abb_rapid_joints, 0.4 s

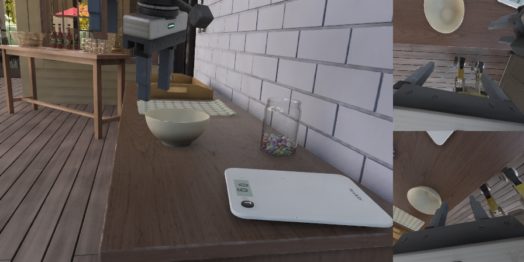R joints 103 -1 -92 68 -70 81 -85, 452 112 154, -5 24 -97, -45 -87 -19, 50. L joints -20 137 43 115 -45 83 -132, 344 211 252, 0 0 -100, 0 -100 0, 110. Torso joints 378. Camera 513 -442 232, 2 96 -26, 100 -1 6
T_ROB_R: MoveAbsJ [102.9,-0.6,-91.9,68.2,-69.6,81.0,-85.3], vmax, fine, tool0;
T_ROB_R: g_MoveTo 50.3;
T_ROB_L: MoveAbsJ [-19.6,137.4,42.6,114.6,-44.5,83.1,-132.3], vmax, fine, tool0;
T_ROB_L: g_MoveTo 110.0;
Set_torso [377.9];

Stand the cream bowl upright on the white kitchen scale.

T_ROB_R: MoveAbsJ [98.3,-12.2,-93.3,59.9,-72.2,69.8,-69.5], vmax, fine, tool0;
T_ROB_L: MoveAbsJ [-19.6,137.3,42.5,114.7,-44.6,83.0,-132.3], vmax, fine, tool0;
Set_torso [378.8];
